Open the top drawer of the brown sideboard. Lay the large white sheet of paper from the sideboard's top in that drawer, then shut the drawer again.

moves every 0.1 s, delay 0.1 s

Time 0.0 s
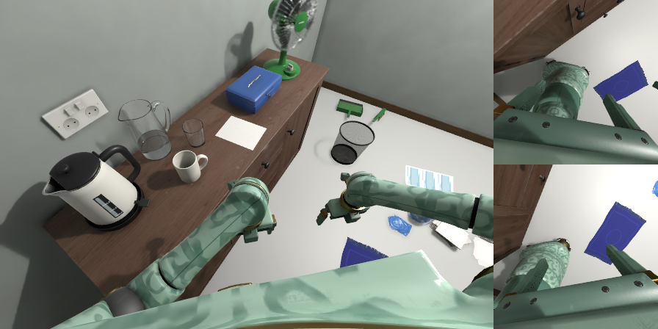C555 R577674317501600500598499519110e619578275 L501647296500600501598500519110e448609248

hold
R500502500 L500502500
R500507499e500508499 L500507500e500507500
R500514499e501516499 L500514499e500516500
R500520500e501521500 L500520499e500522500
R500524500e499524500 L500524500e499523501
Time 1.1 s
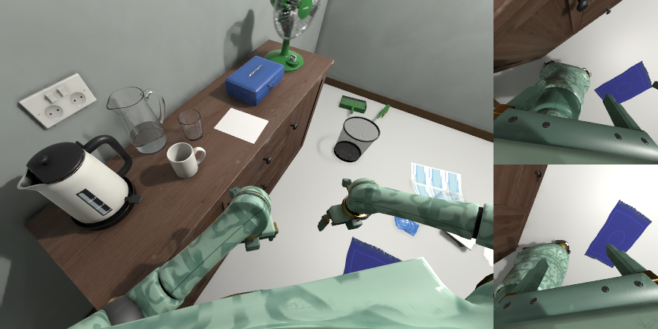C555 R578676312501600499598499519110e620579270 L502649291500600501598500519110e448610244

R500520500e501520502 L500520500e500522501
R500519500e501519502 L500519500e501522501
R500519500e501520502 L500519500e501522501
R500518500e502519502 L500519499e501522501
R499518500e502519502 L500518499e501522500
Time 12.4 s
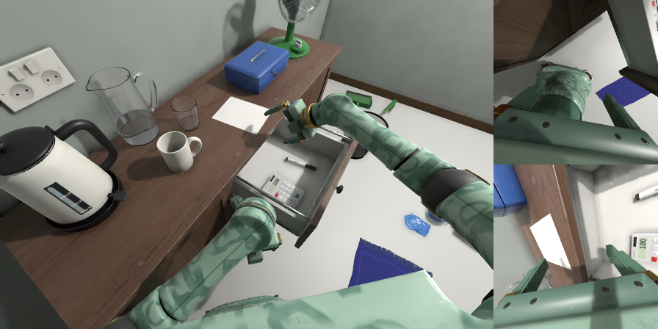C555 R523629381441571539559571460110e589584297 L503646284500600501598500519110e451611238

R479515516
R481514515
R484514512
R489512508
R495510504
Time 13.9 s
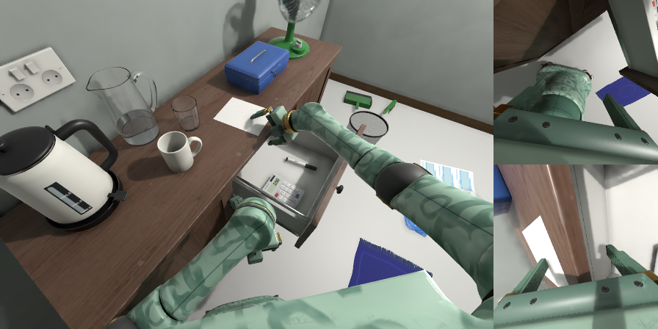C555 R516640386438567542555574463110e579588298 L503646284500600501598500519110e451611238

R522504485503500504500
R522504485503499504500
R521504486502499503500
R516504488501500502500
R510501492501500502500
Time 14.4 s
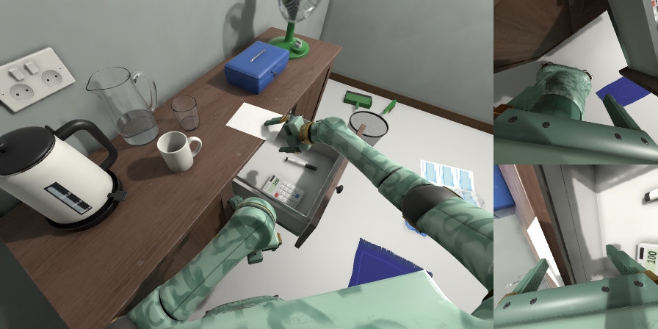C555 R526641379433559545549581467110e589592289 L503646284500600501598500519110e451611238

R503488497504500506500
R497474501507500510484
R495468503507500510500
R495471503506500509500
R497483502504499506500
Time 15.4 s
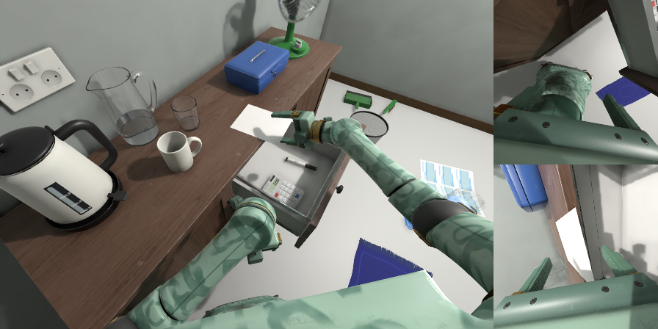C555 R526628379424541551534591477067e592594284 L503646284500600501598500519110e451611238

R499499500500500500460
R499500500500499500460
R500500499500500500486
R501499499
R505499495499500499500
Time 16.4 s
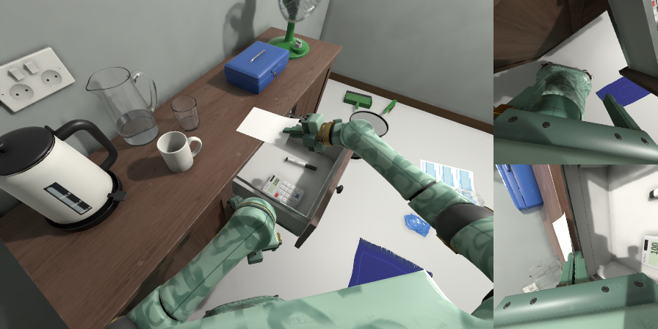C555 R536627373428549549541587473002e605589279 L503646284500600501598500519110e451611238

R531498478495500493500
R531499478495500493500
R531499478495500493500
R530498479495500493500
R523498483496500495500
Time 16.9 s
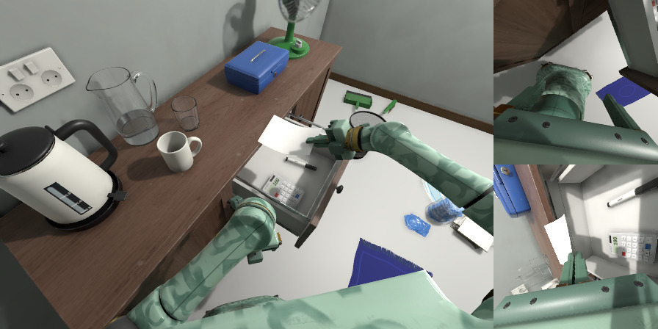C555 R553627361435562544551578465002e620578271 L503646284500600501598500519110e451611238

R515499489497499497500
R507500495
R502500499500500499500
hold
hold
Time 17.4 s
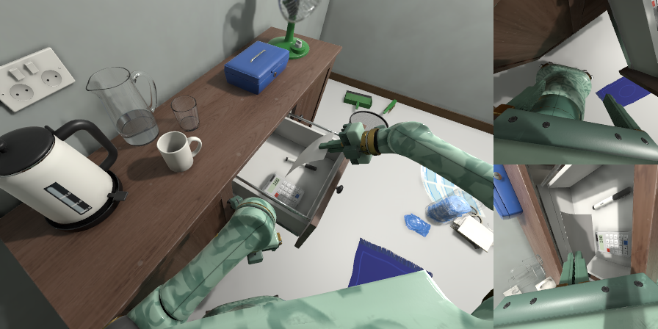C555 R559626357438566542555575463002e623574270 L503646284500600501598500519110e451611238

hold
hold
hold
hold
hold
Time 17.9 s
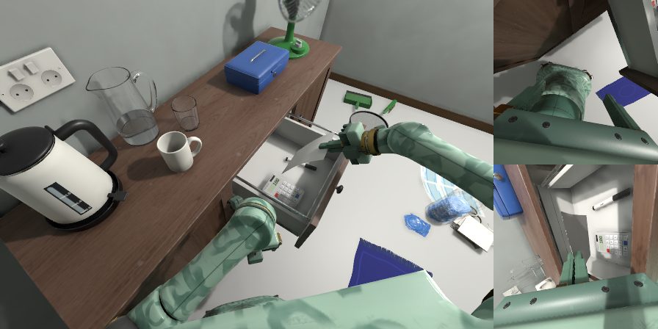C555 R559626357438566542555575463002e623574270 L503646284500600501598500519110e451611238

R494503504499500499500
R486508509
R477515516499500498500
R469519521499500498500
R465521524499500498500
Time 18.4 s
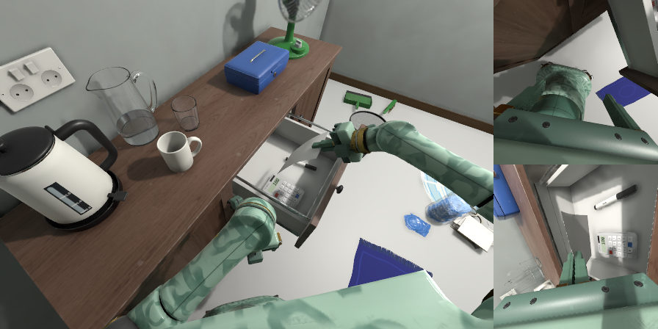C555 R551631362439568541556574462002e613582277 L503646284500600501598500519110e451611238

R465522524499501497500
R465522525499501497500
R466522524499501497500
R470525521497500495500
R478528516496500493500
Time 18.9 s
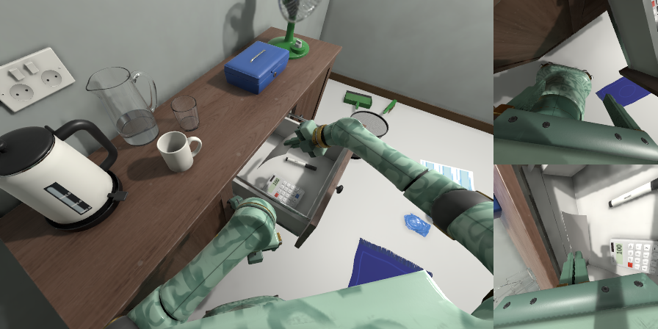C555 R532644375442572539559570460002e591589291 L503646284500600501598500519110e451611238

R499527502494501490500
R519526487492501487500
R527525482492500487500
R524525483492500488500
R520527486492500489500
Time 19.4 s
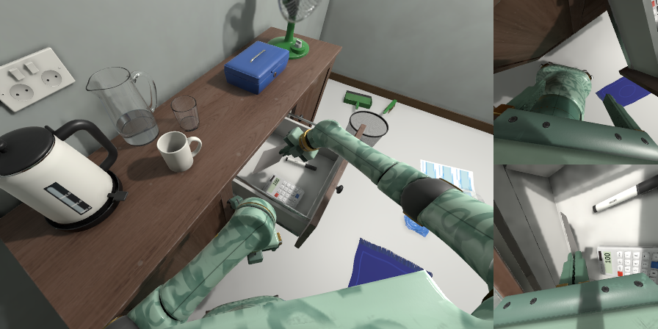C555 R536659372458586529571551452002e587589293 L503646284500600501598500519110e450611238

R516527489494500491500
R513527491495500493500
R511525493496500493500
R508520495497500495500
R504513497498500497528
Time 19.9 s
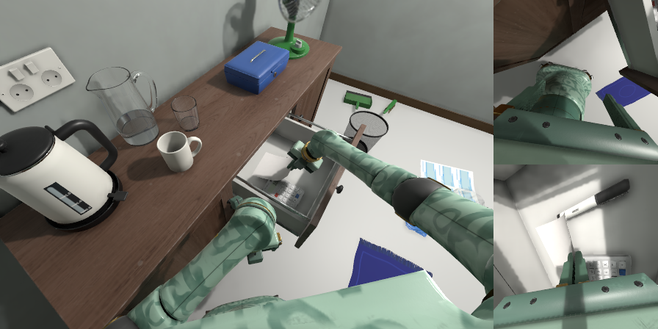C555 R544673367471594519578535448002e581591294 L503646284500600501598500519110e451611238

R502506498499500498500
hold
hold
R500498500
R501492499
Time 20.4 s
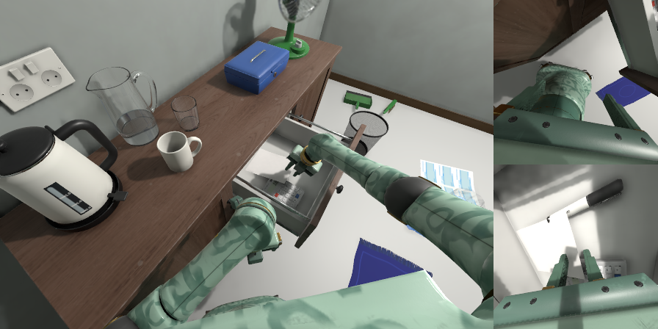C555 R545676366473595518579532447030e580591295 L503646284500600501598500519110e451611238

R503484498
R506472495500500501500
R508461493501500502500
R509454493503500506500
R509450492505500509500
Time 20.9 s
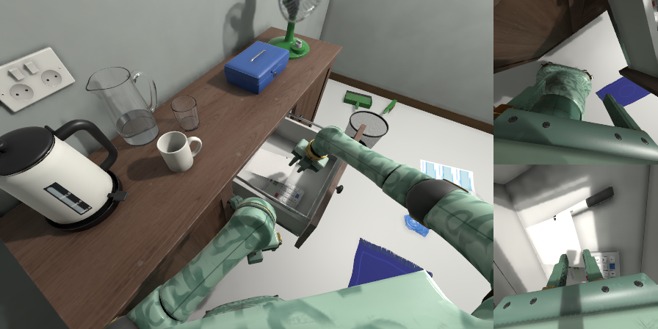C555 R548661364471594520578535448030e595587290 L503646284500600501598500519110e451611238

R509447492507500511500
R508446492508500513500
R508447492508499513500
R508449493508499513500
R506460494506500510500
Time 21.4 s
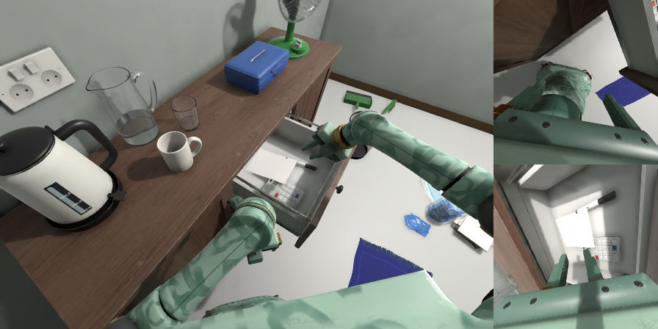C555 R553633361453582532568557454030e616577279 L503646284500600501598500519110e451611238

R504473496504500507500
R502487498
R501495500
hold
hold
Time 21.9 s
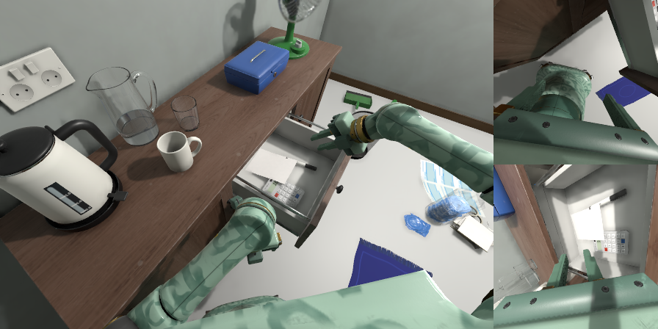C555 R555623359446576537563565457030e620574277 L503646284500600501598500519110e451611238

R507502495500500501500
R516504489501500502500
R527506481502500503500
R535508474503500505470
R540510471503500505500
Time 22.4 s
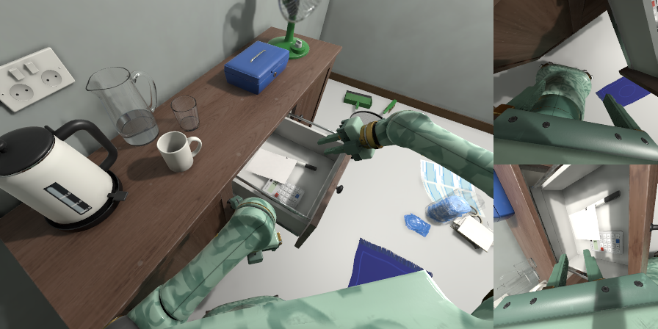C555 R563625353443573538560568459030e627568267 L503646284500600501598500519110e451611238

R541511471503500505500
R539515473504500505500
R535521476504499505500
R524532484503499504500
R509539494502500502500
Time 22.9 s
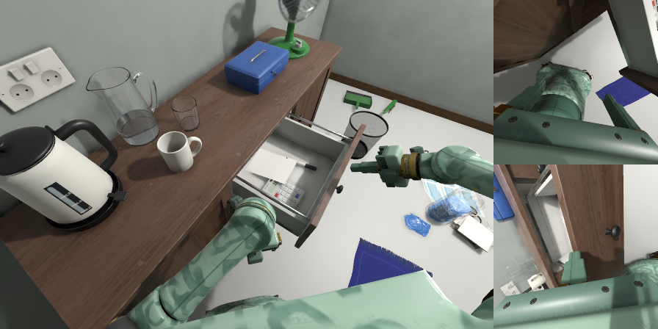C555 R584634339437565542554576464000e631567253 L503646285500600501598500519110e451611238

R493530504501500501500
R482514511
R474504517
R468501521
R463500525
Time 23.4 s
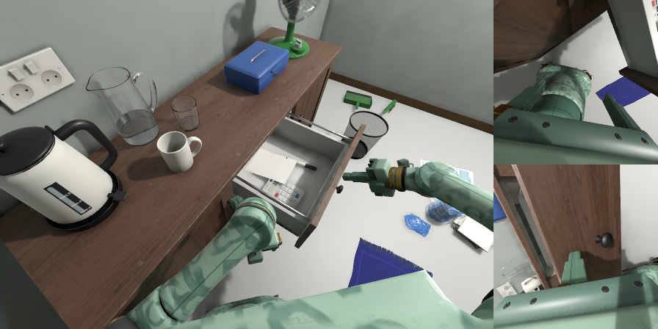C555 R577645344436564543553577465000e624578259 L503646285500600501598500519110e450611238

R458499528
R456499530
R456499529
R458499528
R459498528
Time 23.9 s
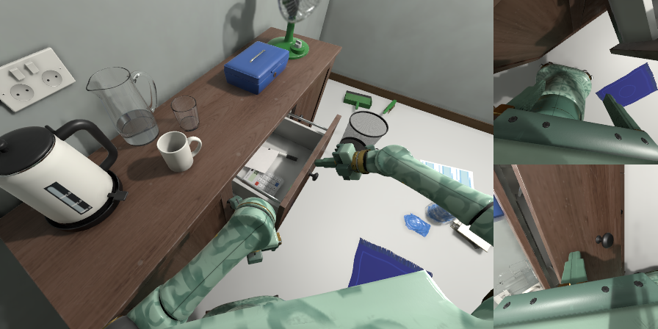C555 R556645359436564543553577464000e613585273 L503646285500600501598500520110e450611238

R459498528
R458498529
R458498529
R458498529
R462497527
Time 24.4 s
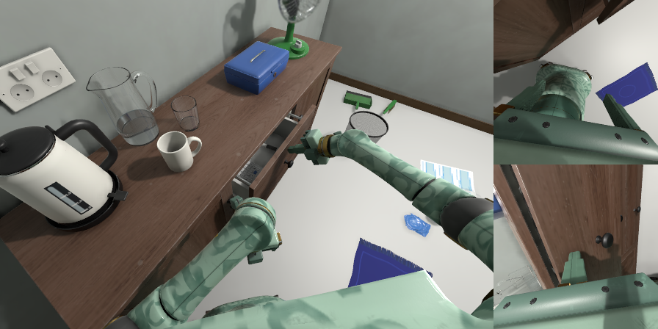C555 R535645373436564542553577464000e595590288 L503646285500600501598500519110e450611238

R467497523
R475497518
R483497513
R489497509
R492497507
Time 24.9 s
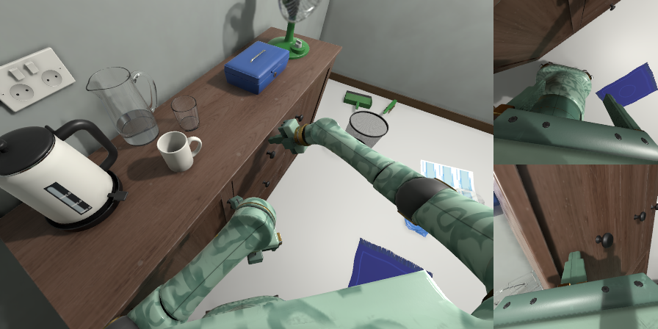C555 R522646381436565542554576464000e584590295 L503646285500600501598500519110e451611238

R492497507
L499500501
R491497507 L499500501
hold
R492497507
R498497503
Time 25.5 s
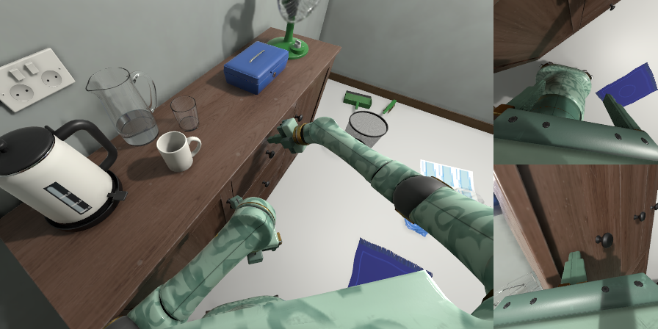C554 R521646381436565542554576464000e583590295 L503646285500600501598500520110e450611238

R507497497
R521498486
R535500475
R542500471
R542500471500500501540
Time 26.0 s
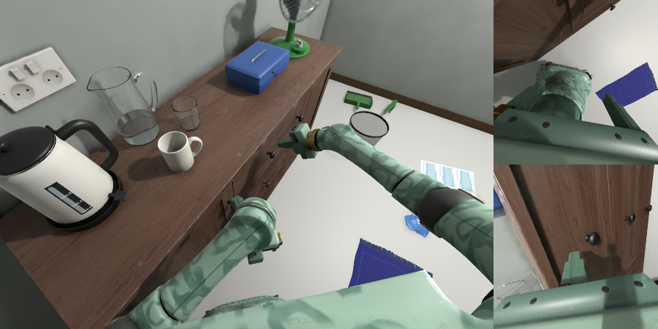C555 R535645373436564543553577464000e598590285 L504646284500600501598500519110e451611238

R539500472500500501540
R537500473500500500540e531489476
R528500480500499500540e523490483
R518500487500499500540
R508500494500500500530
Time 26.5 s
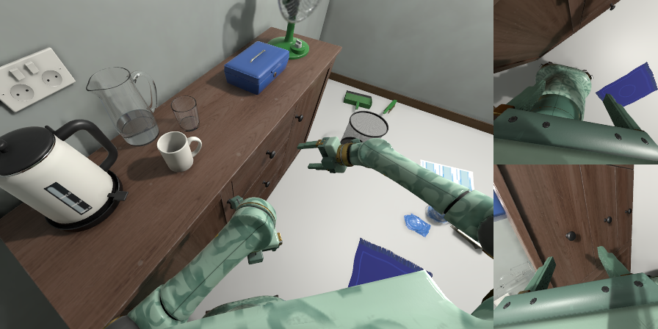C555 R552645361436563543552577465096e612585274 L503646284500600501598500519110e451611237

R503500498500500500500
hold
hold
hold
hold
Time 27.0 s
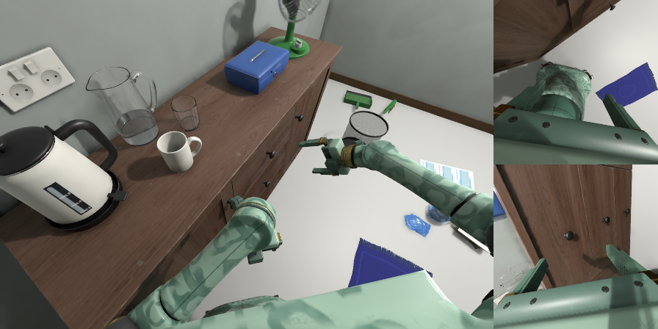C555 R553645360436563543552577465110e613585273 L503646284500600501598500519110e451611237

hold
hold
hold
hold
hold
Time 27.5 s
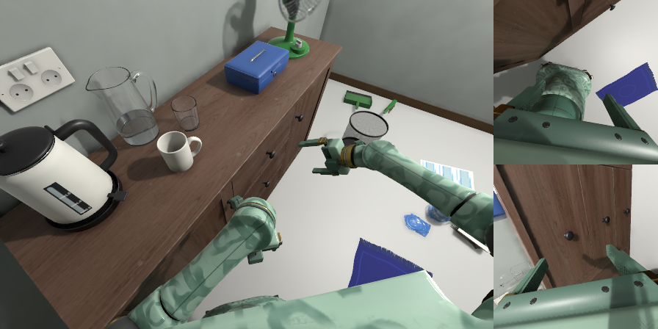C555 R553645360436563543552577465110e613585273 L503646284500600501598500519110e451611237

done
